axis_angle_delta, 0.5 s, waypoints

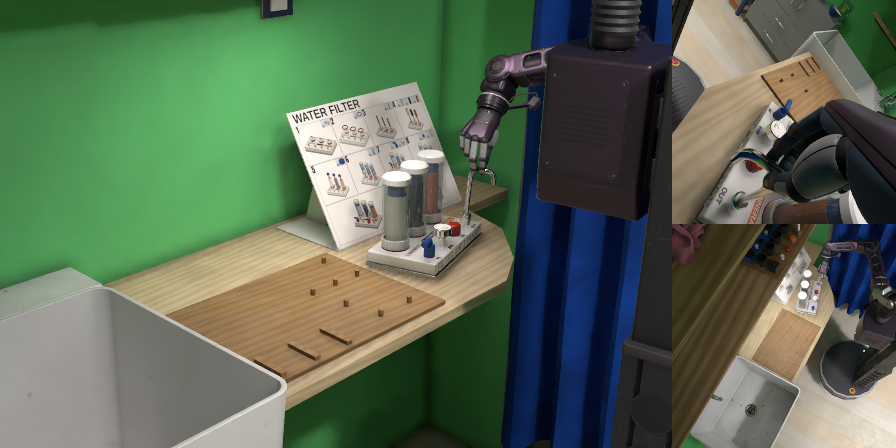R 423 -352 165, 6 3 -100, -10 99 2, 7, tips 13 29 105, 20 48 106, 5 48 106, -9 35 51, -18 34 46. Base. Camera -405 1247 733, 56 -75 -36, -80 -60 0

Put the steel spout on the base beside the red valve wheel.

position: 0.0 0.0 0.0; rotation: 0.40 0.83 -0.39 0.1; gripper: 1.7; thumb: 0.0 -0.8 0.0; index: 0.0 0.8 -0.1; middle: 0.0 0.8 0.0; ring: 0.0 0.0 -0.1; little: 0.0 0.0 0.0
base: 0.0 0.0 0.0
